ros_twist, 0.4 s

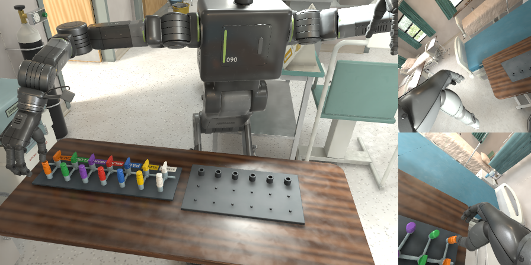R 405 -601 950, -1 1 -100, 90 -43 -1, 40, tips 15 22 124, 24 77 126, 7 77 125, -10 40 66, -22 39 60. L 352 269 1226, 0 0 -100, -100 0 0, 96, tips 15 12 123, 21 -106 124, 4 -106 125, -13 -107 122, -28 -104 102. Base. Camera 1052 -239 1476, -82 8 -57, 9 100 0

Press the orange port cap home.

right_twist: {linear: {x: -0.008, y: 0.007, z: 0.091}, angular: {x: 0.00, y: 0.00, z: 0.00}}
right_gripper: {position: 0.063}
right_thumb: {thumb_x: -0.006, thumb_y: -0.007, thumb_z: -0.002}
right_index: {index_x: 0.000, index_y: 0.006, index_z: 0.000}
right_middle: {middle_x: -0.001, middle_y: 0.006, middle_z: 0.000}
right_ring: {ring_x: 0.000, ring_y: 0.000, ring_z: 0.000}
right_little: {little_x: 0.000, little_y: 0.000, little_z: 0.000}
left_twist: {linear: {x: 0.000, y: -0.004, z: 0.001}, angular: {x: 0.00, y: 0.00, z: 0.00}}
left_gripper: {position: 0.096}
left_thumb: {thumb_x: 0.000, thumb_y: 0.000, thumb_z: 0.000}
left_index: {index_x: 0.000, index_y: 0.000, index_z: 0.000}
left_middle: {middle_x: 0.000, middle_y: 0.000, middle_z: 0.000}
left_ring: {ring_x: 0.000, ring_y: 0.000, ring_z: 0.000}
left_little: {little_x: 0.000, little_y: 0.000, little_z: 0.000}
cmd_vel: {linear: {x: 0.000, y: 0.000}, angular: {z: 0.000}}
